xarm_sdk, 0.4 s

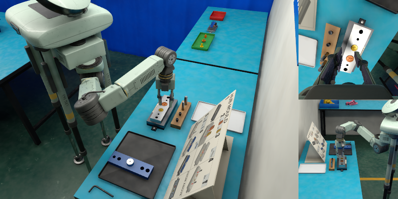R 555 188 897, 0 0 -100, -73 -68 0, 35. Base. Camera 1137 -389 1620, -59 48 -65, 66 75 -4
arm.set_servo_cartesian([554.8, 188.4, 897.1, -180.0, -0.1, -47.3])
arm.set_gripper_position(251)
base.move(0.0, 0.0, 0.0)

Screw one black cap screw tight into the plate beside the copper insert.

arm.set_servo_cartesian([591.3, 186.7, 907.2, -180.0, 0.1, -6.0])
arm.set_gripper_position(212)
